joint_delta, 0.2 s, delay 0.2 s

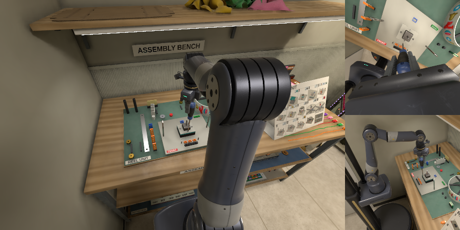R joints 9 23 79 0 79 -55, 490 -69 242, -1 0 -100, 71 -70 0, 31. Torso joints 519. Base. Camera 20 133 688, 69 -18 -70, -25 -97 0

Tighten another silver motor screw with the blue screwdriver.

R456495507499496131491 B500500500
